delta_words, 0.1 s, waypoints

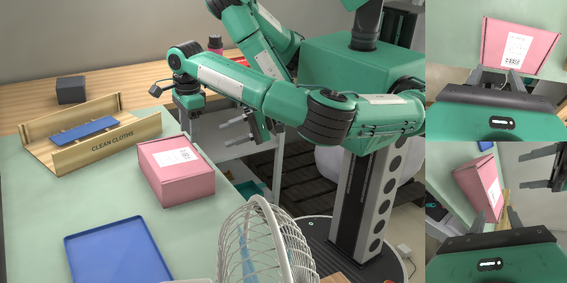R 37 601 1064, -94 30 -17, -30 -95 -5, 50. L -66 545 983, 1 100 0, -43 0 90, 60. Base. Camera 733, 0 50 86, 100 1 0

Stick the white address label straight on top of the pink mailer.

R right 0 tipaway 0 L near 1 tipaway 0 B500500500
